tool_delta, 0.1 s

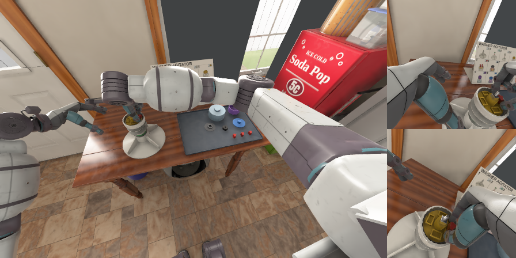R -268 450 444, -2 100 -1, -14 1 99, 12, tips 22 36 153, 24 81 155, 9 56 86. L -432 443 410, 67 71 21, 31 0 -95, 119, tips 21 14 152, 30 -130 154, 6 -130 154. Base. Head -17 51. Camera 1402, 0 78 63, 100 0 0

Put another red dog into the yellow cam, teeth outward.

R500500500500500500501t499500500i499501500m500500503 L500500500t500500500i500500500m500500500
